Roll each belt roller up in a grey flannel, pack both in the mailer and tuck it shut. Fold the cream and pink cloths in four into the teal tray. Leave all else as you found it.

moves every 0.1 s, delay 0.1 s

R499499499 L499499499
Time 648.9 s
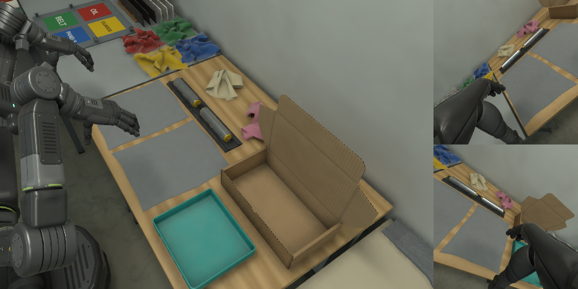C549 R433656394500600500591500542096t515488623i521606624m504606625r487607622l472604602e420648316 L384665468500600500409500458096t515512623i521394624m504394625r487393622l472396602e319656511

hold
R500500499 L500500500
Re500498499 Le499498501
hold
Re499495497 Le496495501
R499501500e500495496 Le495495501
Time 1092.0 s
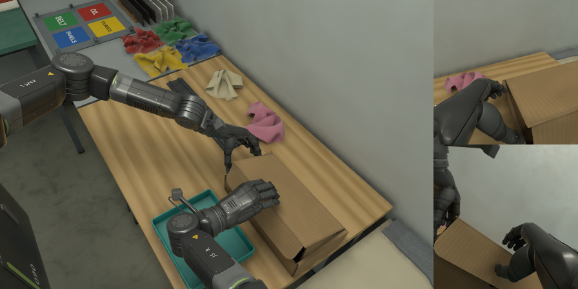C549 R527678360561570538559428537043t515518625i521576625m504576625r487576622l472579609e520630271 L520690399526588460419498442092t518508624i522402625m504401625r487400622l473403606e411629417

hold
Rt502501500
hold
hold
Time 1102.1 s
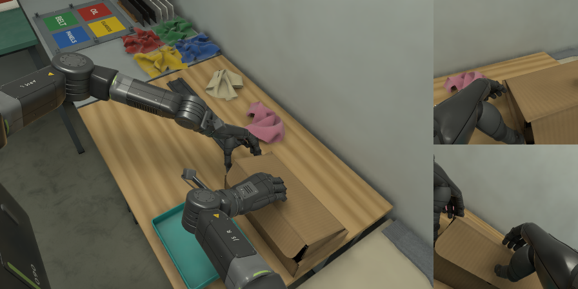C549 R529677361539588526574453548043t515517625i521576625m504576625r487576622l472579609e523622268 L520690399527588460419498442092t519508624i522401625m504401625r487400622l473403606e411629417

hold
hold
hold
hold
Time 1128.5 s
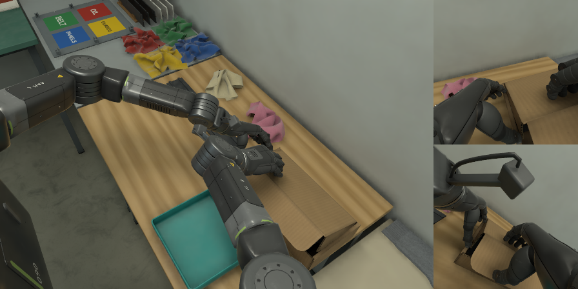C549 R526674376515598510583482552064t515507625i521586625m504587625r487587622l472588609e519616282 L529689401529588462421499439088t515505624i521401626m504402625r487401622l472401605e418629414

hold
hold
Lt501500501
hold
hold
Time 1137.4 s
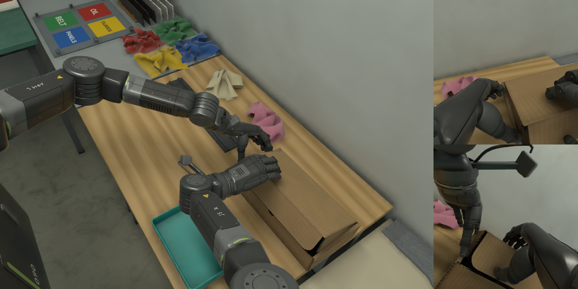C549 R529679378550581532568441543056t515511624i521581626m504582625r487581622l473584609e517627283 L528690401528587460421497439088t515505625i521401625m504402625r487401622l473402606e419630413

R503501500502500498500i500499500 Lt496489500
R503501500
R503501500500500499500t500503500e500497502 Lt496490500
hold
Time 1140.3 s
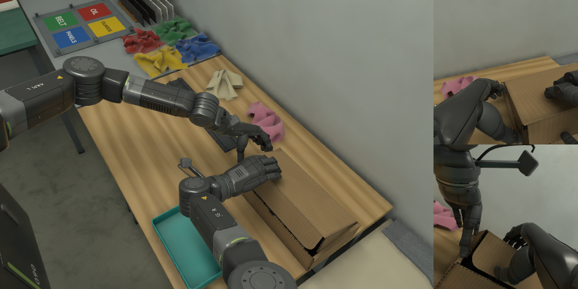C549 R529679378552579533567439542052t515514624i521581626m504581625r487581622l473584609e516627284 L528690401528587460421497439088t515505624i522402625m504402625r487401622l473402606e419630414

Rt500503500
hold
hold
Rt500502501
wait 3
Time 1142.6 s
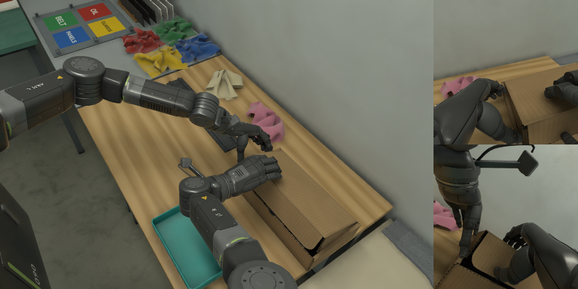C549 R529679378552579533567438542053t515513624i521581626m504581625r487581622l473584609e516627284 L528690401528587460421497439088t515505624i521402625m504402625r487401622l473402606e419630414

hold
hold
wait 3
Lt496490501
hold
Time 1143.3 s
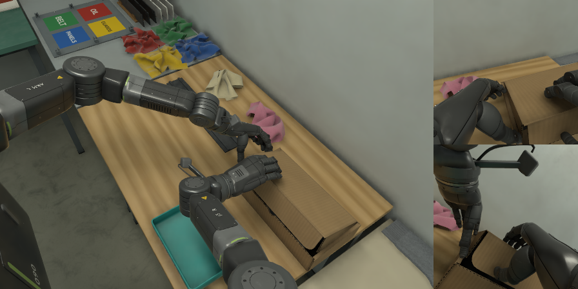C549 R529679378552579533567438542053t515513624i521581626m504581625r487581622l473584609e516627284 L528690401528587460421497439088t515505624i521402625m504402625r487401622l473402606e419630414

hold
hold
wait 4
Lt496489501
hold
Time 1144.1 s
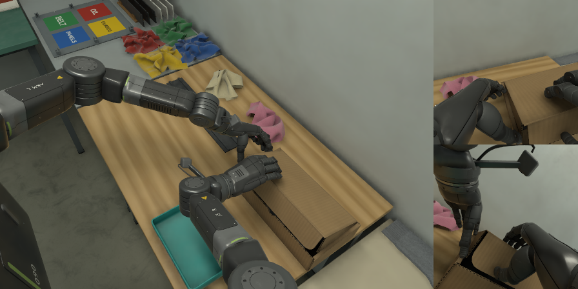C549 R529679378552579533567438542053t515513624i521581626m504581625r487581622l473584609e516627284 L528690401528587460421497439088t515505624i521402625m504402625r487401622l473402606e419630414

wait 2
Lt497489502
hold
Rt500502501
hold
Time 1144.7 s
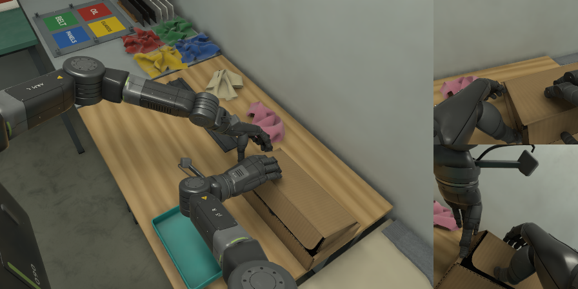C549 R529679378552579533567438542053t515513625i521581626m504581625r487581622l473584609e516627284 L528690401528587460421497439087t515504625i521402625m504402625r487401622l473402606e419630414

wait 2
Rt500502500 Lt496490501
Rt500501499i500499500m500499500r500499500l500499500
R503500499501500499500t500504499i500498500r500494500l500494500 Lt496491501
R503500500t500507499i500496500m500498500
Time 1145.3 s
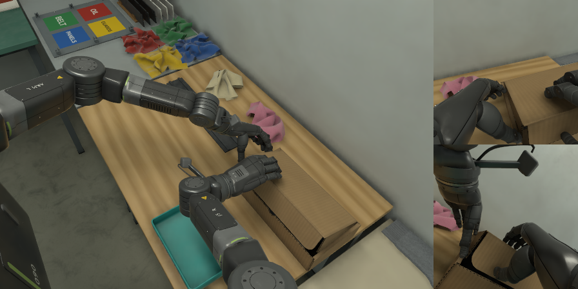C549 R529679378552578533566438542053t515512624i521580626m504580625r487580622l473582609e516627284 L528690401528587460421497439088t515504625i521402625m504402625r487401622l473402606e419630414

R504501500502500498500
R504501500502499497500
R504501500502499497500 Lt496492500
R505501500
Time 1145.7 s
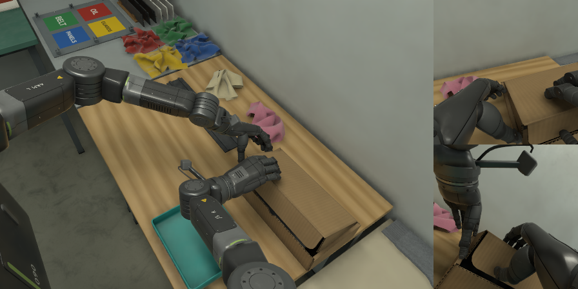C549 R530679378554576535564435541050t515514624i521578626m504579625r487576622l473578609e516628284 L528690401528587460421497439087t515504625i521402625m504402625r487401622l473402606e419630414

R505501500501500499500t500509500i500497500m500498500l500499500
Rr500498499l500497500 Lt496493501
Rt501508499 Li501500500
Rt501506499r500499500
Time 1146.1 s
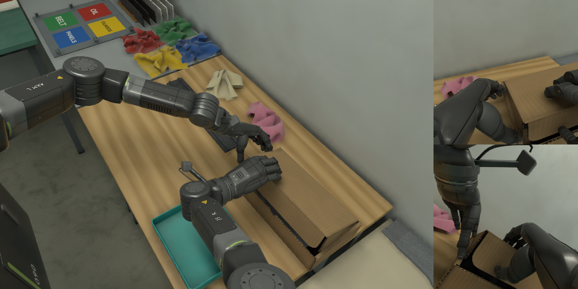C549 R530679379555575536563434541047t515515625i521577626m504578625r487576621l473575609e516628284 L529690401528587460421498439087t515504624i521402625m504402625r487401622l473402606e419630413

Rt501504500i500499500 Lt496494501
R502500500t500503500
Rt500503500m499500500
Rt500503500i500500499 Lt497494500
Rt500502500m500501500
Ri500501500 Lt497495500
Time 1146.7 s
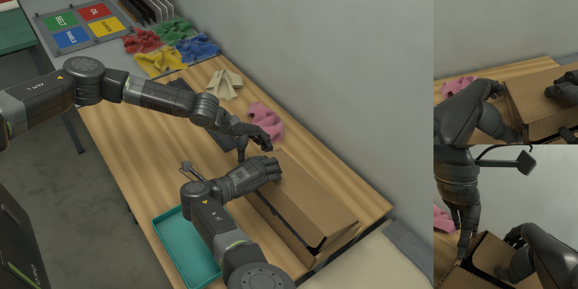C549 R531679379555575536563434541049t515514625i521577625m503578625r487576622l473575609e516628284 L529690401528587460421497439087t515504624i521402625m504402625r487401622l473402606e419630414

hold
Rt500504500i500499501m500499500 Li499500500
Ri500498500
hold
Ri500500499 L500509498
Rt501503500 Lt497494501
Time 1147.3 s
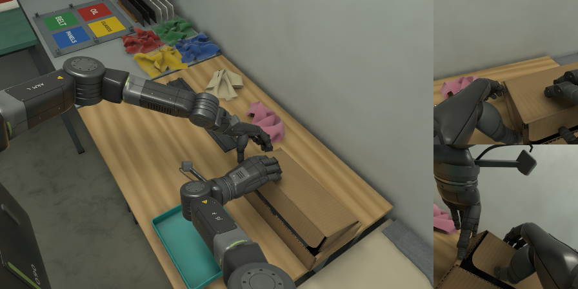C549 R531679379555575536563434541049t515514625i521577625m504578625r487576622l473575609e516628284 L529690401528587460421498439088t515505624i521402625m504402625r487401622l473402606e419630413

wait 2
Rt500504500 Lt497493501
hold
Li500499501
Lt498492502
hold
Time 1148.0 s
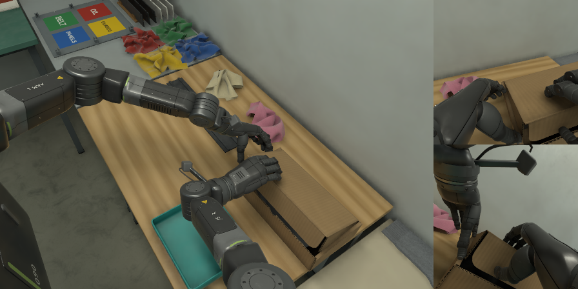C549 R531679379555575536563434541049t515514625i521578625m504578625r487576622l473575609e516628284 L529690401528587460421498439088t515504624i521401626m504402625r487401622l473402606e419630413

hold
hold
Rt501503500 Li500500499
Lt497493500
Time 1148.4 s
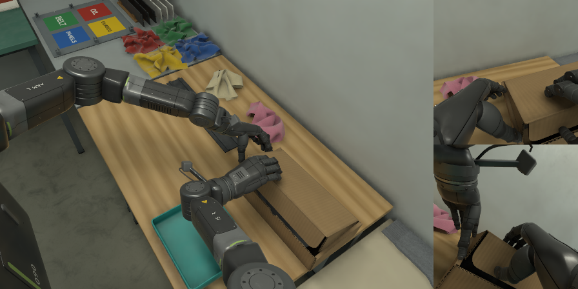C549 R531679379555575536563434541049t515514625i521578625m504578625r487576622l473575609e516628284 L529690401528587460421498439087t515504625i521401626m504402625r487401622l473402606e419630414

hold
Lt497494500
hold
Li500501500
hold
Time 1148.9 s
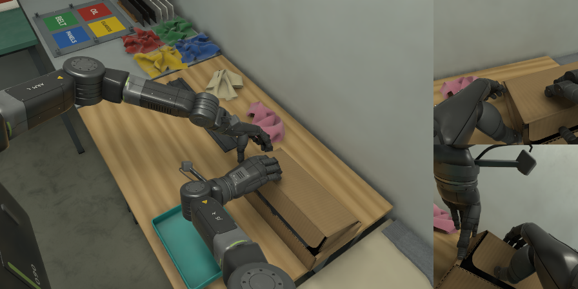C549 R531679379555575536563434541049t515514625i521578625m504578625r487576622l473575609e516628284 L529690401528587460421498439088t515504624i521401625m504402625r487401622l473402606e419630413

Lt497494501
hold
hold
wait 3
Li500501501
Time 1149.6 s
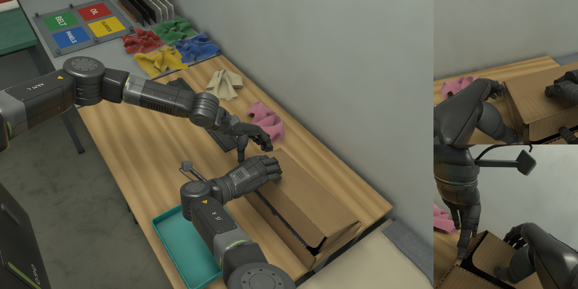C549 R531679379555575536563434541049t515514625i521578625m504578625r487576622l473575609e516628284 L529690401528587460421498439088t515504624i521402625m504402625r487401622l473402606e419630413

hold
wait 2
Lt497495501
hold
Li500500499
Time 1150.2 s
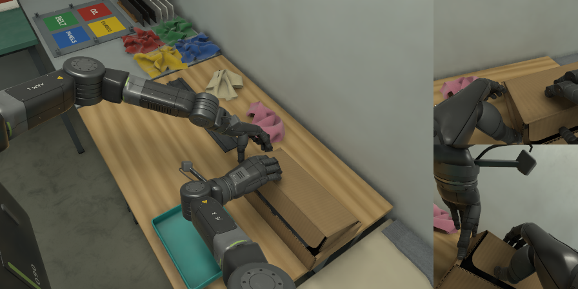C549 R531679379555575536563434541049t515514625i521578625m504578625r487576622l473575609e516628284 L529690401528587460421498439087t515504625i521402626m504402625r487401622l473402606e419630414

Lt497495500
hold
hold
hold
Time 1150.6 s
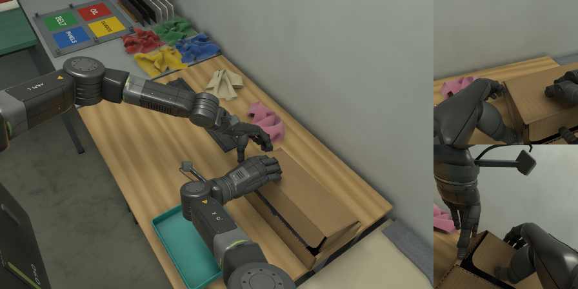C549 R531679379555575536563434541049t515514625i521578625m504578625r487576622l473575609e516628284 L529690401528587460421498439088t515505624i521402625m504402625r487401622l473402606e419630413

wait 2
Li500500501
Lt497494501
hold
Lt497493501
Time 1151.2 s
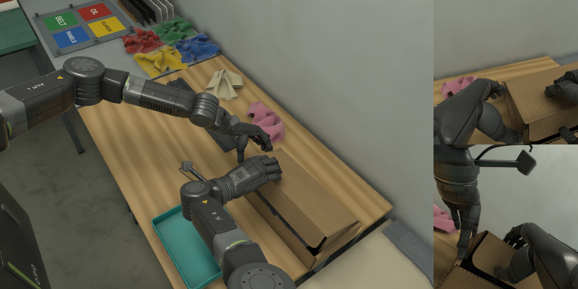C549 R531679379555575536563434541049t515514625i521578625m504578625r487576622l473575609e516628284 L529690401528587460421498439088t515504624i521402626m504402625r487401622l473402606e419630414

hold
hold
Li500499499
Lt497492501
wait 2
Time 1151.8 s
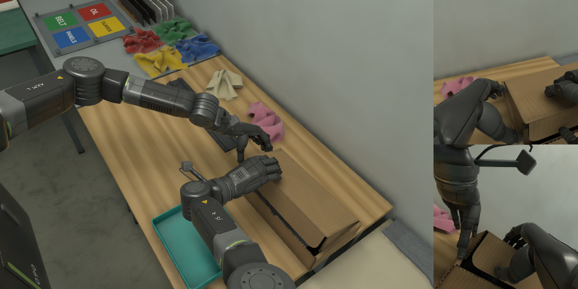C549 R531679379555575536563434541049t515514625i521578625m504578625r487576622l473575609e516628284 L529690401528587460421498439088t515504624i521401625m504402625r487401622l473402606e419630414

hold
Lt496491501i500501500
hold
hold
hold
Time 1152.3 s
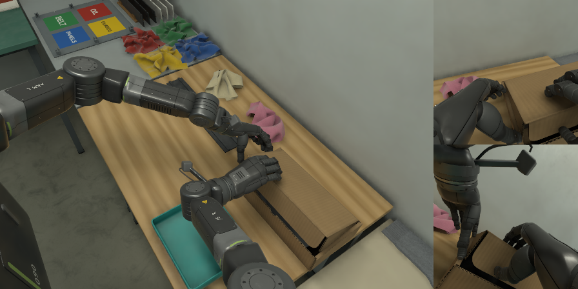C549 R531679379555575536563434541049t515514625i521578625m504578625r487576622l473575609e516628284 L529690401528587460421497439087t515504624i521402625m504402625r487401622l473402606e419630413

Lt497491502i500500501
Lt497490502
R502501500t501505499i500498500
R501502500
R501504500t501508499i500497500 L500509498t496491501
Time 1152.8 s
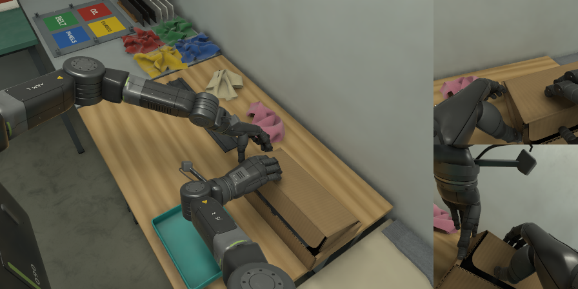C549 R531680379555575536563434541048t515514624i521577625m504578625r487576622l473575609e516628284 L528690401528587460421498439087t515503625i521402626m504402625r487401622l473402606e419630414

R501505500m500498499
R501506500499500501500t501508499i500497500l500499500 Lt496492500
R501507500m500498500r500498500
R501507500 Lt497493500
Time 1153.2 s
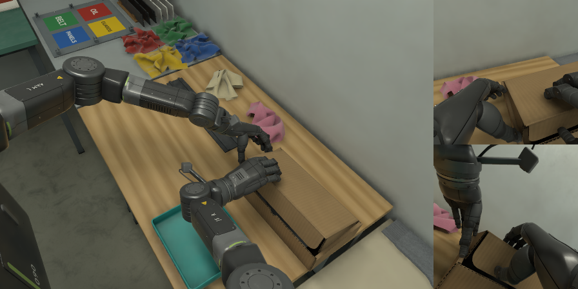C549 R530681379555576535563435541047t515515624i521576625m504577625r487576622l473575609e516629284 L528690401528587460421498439087t515503625i521401626m504402625r487401622l473402606e419630414

R501507500499499502500
R501505500498499503500 Lt496494500i500500499
R501504500498500504500t501507500r501498500 Lt496494501
R502503500497500506500 Li500501499
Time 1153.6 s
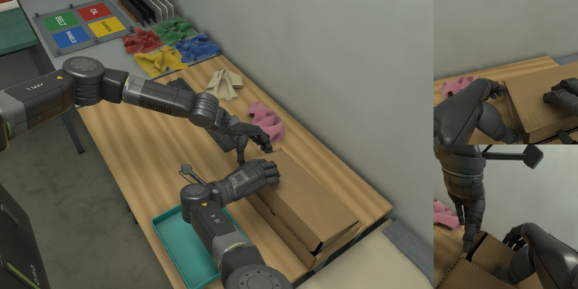C549 R530683378553577534565437543046t515515624i521576625m504577625r487575622l473574609e516630284 L528690401528587460421498439087t515503624i521401625m504402625r487401622l473402606e419630414

R502504500495500508500e502492500
R501503500494500509500t501509499i500497500m500498500r500499500l500499500
R501502500494500510500i500497500r500499500 Li500499501
R501502499494500509500i500497500m500497500r500498500l500498500
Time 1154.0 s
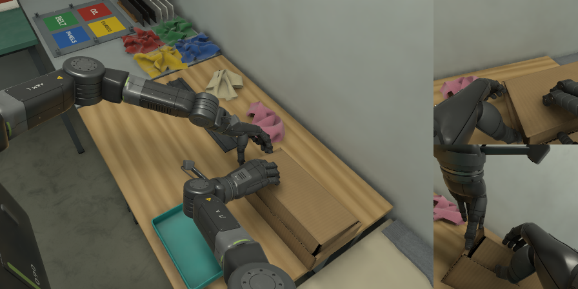C549 R529685378545585529571447546042t515519624i521574625m504576625r488573622l473574609e517627284 L528690401528587460421498439087t515504625i521402625m504402625r487401622l473402606e419630414

R501502499495500507500i500497500r500499500
R501502499497500505500t499503500m500497500r500499500
Rt499504500i500497500r500499500l500498500 Lt496494500
hold
